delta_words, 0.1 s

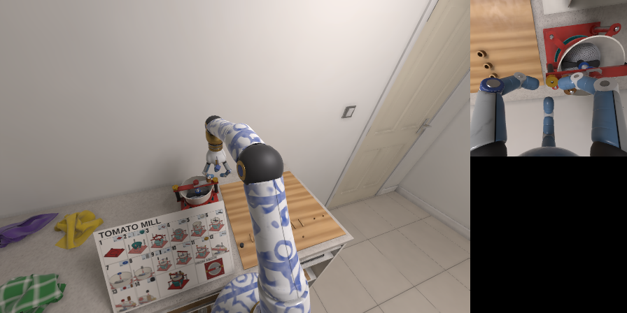R -86 494 557, -4 100 0, -94 -4 33, 33, tips 0 -25 132, 22 12 133, -21 12 133. Base. Camera 1621, 0 57 82, 100 0 0

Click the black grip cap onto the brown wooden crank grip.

R right 53 down 25 near 10 ccw 7 close 1t500501500i500500500m500500500 B500500500
